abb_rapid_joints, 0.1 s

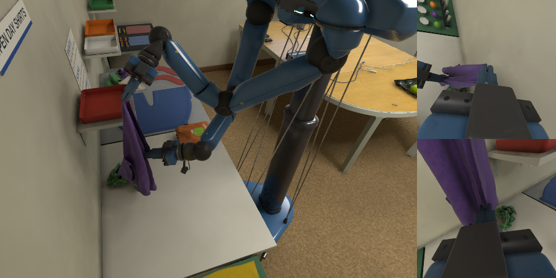R joints -45 30 56 -76 -72 90, 644 60 309, 86 -44 -24, -45 -89 0, 4. L joints -30 47 93 -51 -104 80, 678 69 589, 64 50 -58, 76 -34 55, 3. Torso joints 836. Base. Camera 652 769 1023, -25 -69 -68, -95 32 3
T_ROB_R: MoveAbsJ [-45.2,29.8,56.2,-76.4,-71.6,89.6], vmax, fine, tool0;
T_ROB_R: g_MoveTo 3.8;
T_ROB_L: MoveAbsJ [-29.7,46.9,92.9,-51.3,-103.9,80.2], vmax, fine, tool0;
T_ROB_L: g_MoveTo 2.7;
Set_torso [835.6];
Set_base [0.0,0.0,0.0];

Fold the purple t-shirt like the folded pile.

T_ROB_R: MoveAbsJ [-44.4,27.0,62.2,-72.9,-69.8,85.9], vmax, fine, tool0;
T_ROB_R: g_MoveTo 5.4;
T_ROB_L: MoveAbsJ [-29.6,46.8,93.5,-50.9,-103.8,79.4], vmax, fine, tool0;
T_ROB_L: g_MoveTo 0.0;
Set_base [0.2,0.2,0.0];
